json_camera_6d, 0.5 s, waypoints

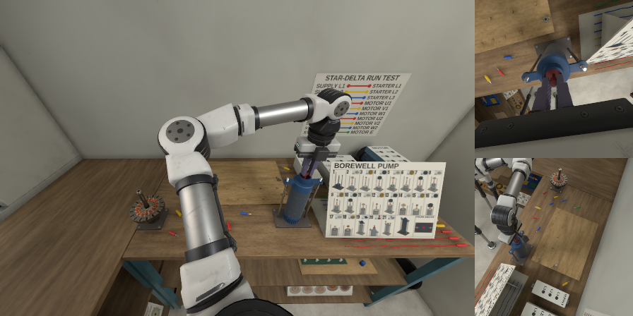R 233 45 528, 0 80 60, 100 0 1, 12. Base. Camera 623, 0 -80 -59
{"arm": {"position": [0.233, 0.045, 0.528], "rotation": [-0.011, -0.601, 0.799, 1.000, -0.003, 0.011], "gripper": 0.012}, "base": [0.000, 0.000, 0.000]}

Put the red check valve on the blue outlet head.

{"arm": {"position": [0.233, 0.049, 0.531], "rotation": [-0.010, -0.601, 0.799, 1.000, -0.003, 0.011], "gripper": 0.024}, "base": [0.000, 0.000, 0.000]}
